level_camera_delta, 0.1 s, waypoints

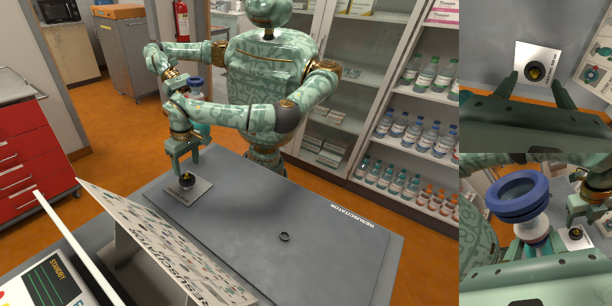R -112 362 759, 69 50 -52, -60 0 -80, 45. L -133 502 581, 1 100 0, -63 1 -78, 69. Base. Camera 625, 1 61 79, 100 -2 0

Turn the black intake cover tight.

R501500500500500499493 L494524504500500501500 B500499500
